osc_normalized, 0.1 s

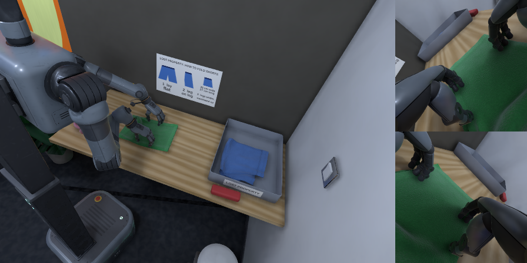R 405 -115 23, -1 -1 -100, 48 -88 0, 57, tips 17 10 124, 27 83 125, 6 84 125, -16 84 121. L 565 -49 28, 2 1 -100, -25 97 1, 57, tips 17 -10 123, 27 -83 124, 6 -83 124, -16 -84 121. Base. Camera -212 -741 954, 66 31 -69, 54 -83 14

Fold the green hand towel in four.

[0.000, 0.000, 0.000, 0.000, 0.000, 0.000, -0.19, 0.000, 0.000, 0.000, 0.000, 0.000, 0.000, 0.000, 0.000, 0.000, 0.000, 0.000, 0.000, 0.000, 0.000, 0.000, 0.000, 0.000, 0.000, -0.19, 0.000, 0.000, 0.000, 0.000, 0.000, 0.000, 0.000, 0.000, 0.000, 0.000, 0.000, 0.000, 0.000, 0.000, 0.000]
